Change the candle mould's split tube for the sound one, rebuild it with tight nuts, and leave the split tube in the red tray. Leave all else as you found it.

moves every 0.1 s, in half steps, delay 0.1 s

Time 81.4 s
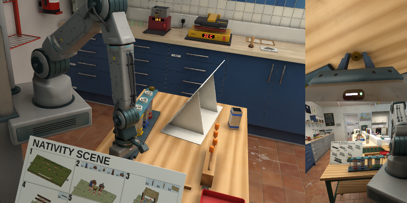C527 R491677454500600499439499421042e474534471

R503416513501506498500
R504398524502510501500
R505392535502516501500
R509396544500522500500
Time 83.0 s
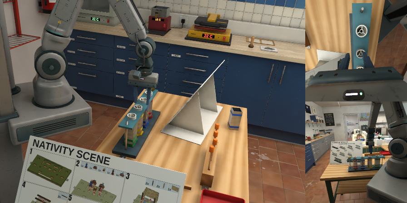C527 R504636517500600500404500526039e449508522

R523496612500566500500e505510551
R521496612500566500500
R521496612502566499500
R521496612502562499500
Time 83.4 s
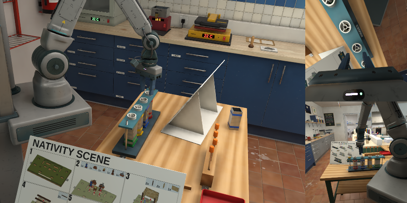C527 R509635541500600499427500568039e451510533

R522496610500550500500
R520498601500534500500
R516498577502518501500e501520548
R511498551e498516539
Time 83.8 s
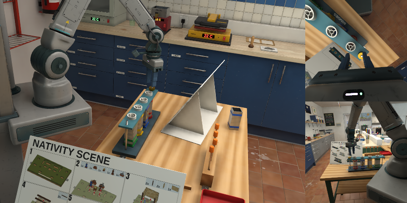C527 R514634563500600499452501588039e451515546

R505498526
hold
hold
hold
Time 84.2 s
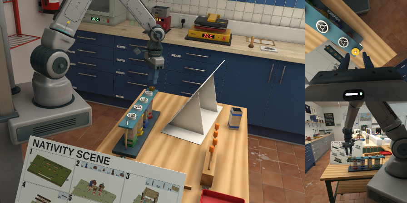C527 R515634568500600500453500588039e451517552

hold
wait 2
R501520498
R502540499500498500500
R504548499
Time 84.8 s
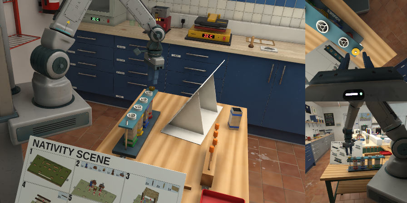C527 R515635567500600500453500588039e451517552

R502542499500498500500
R501524498
R500508500500500500461
hold
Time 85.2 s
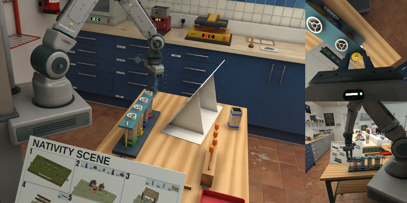C527 R515644567500600500452500588039e456521555

hold
hold
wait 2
R501498498501492498500
R501498498501452498500
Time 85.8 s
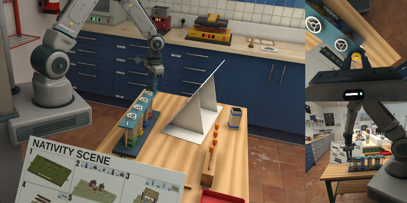C527 R515644567500600500450500587029e456521555

R501498498498408499500
R501498498498386499500
R501498498498380499500
R501498498501380498500
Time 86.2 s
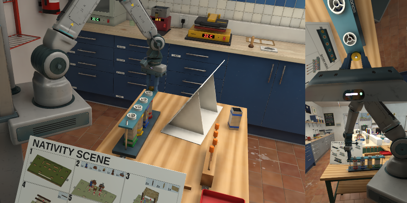C527 R515644567500600500408500539029e458520550

R501498498501382498500e519494460
R501498498501382498500
R501498498498380499500
R501498498499380498500
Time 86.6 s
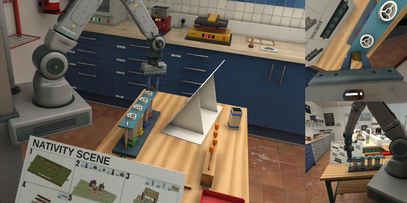C527 R515644567500600500411500454029e462519543

R501498498501382498500
R501498498500382500500
R499498498500380500500
R499498498500380500500e521502460
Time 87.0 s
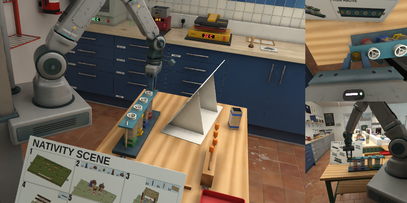C527 R515644567500600500478500402029e466519536

R499498496500382500500
R499498496500382500500
R499498496498382499500
R499498496498382499500
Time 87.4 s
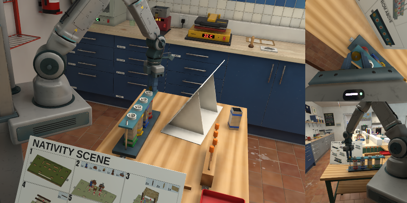C527 R515644568500600500569500428029e471520527

R499498496498380499500
R499498496498380499500
R499498496498382499500e524516459
R499500496498382499500
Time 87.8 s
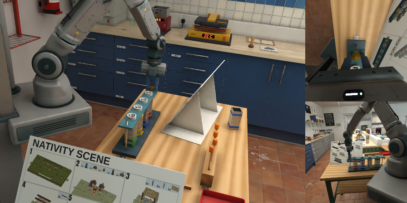C527 R515644568500600500600500496029e474522522

R500500494498382499500
R500500494500380500500
R500500494500380500500
R500500494498382499500
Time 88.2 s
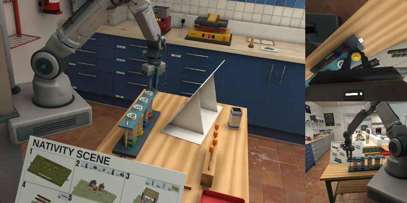C527 R515644568500600500558500581029e480527511

R502500494498382499500
R500500494498382499500
R500500494498382499500e526534457
R500500494498380499500
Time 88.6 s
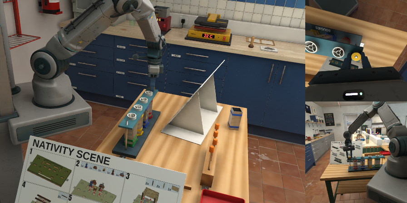C527 R515643568500600500486500599029e484531505

R500500494498388501500
R500500494498430501500
R500500494500474500500
hold
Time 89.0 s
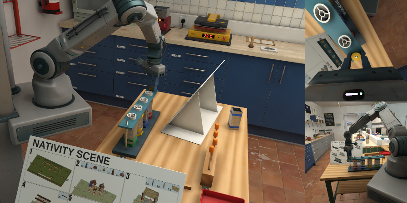C527 R515643568500600500430500571029e489537498

hold
R500500494498502501510
hold
hold
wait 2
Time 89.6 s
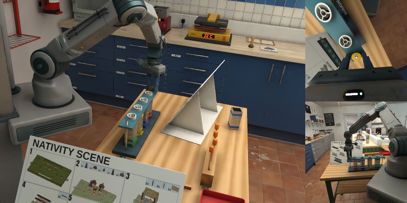C527 R515643567500600500429500571039e489537498

R499500502
hold
hold
R498502499500508500500
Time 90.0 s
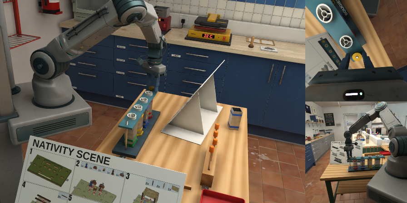C527 R515643567500600500430500571039e488537498

R498500501500546500500
R499500502500590500500
R499498502500612500500
R500498500500614500500e478470533
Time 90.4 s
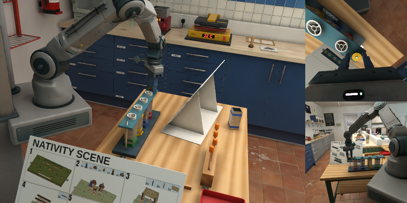C527 R515644567500600500466500594039e487534501

R501500498500614500500
R500500500500616500500
R500500500500616500500
R500498500501616498500
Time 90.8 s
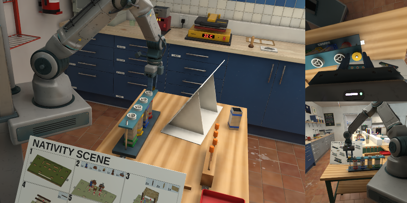C527 R515644567500600500548500588039e482528509

R501498498500616500500
R500498500500616500500e479484532
R502500501500616500500
R500500500500614500500
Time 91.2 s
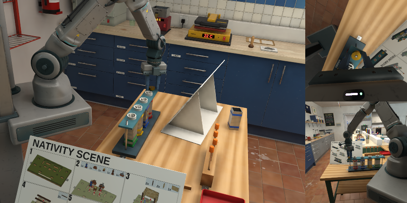C527 R515643567500600500598500521039e477524517

R499500502500614500500
R500500500500616500500
R500500500500616500500
R500498500500614500500
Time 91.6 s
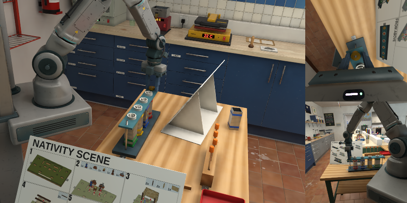C527 R515644567500600500580500440039e472521524

R500498500500614500500
R500500500502616501500
R500500500502616501500
R500500500500614500500
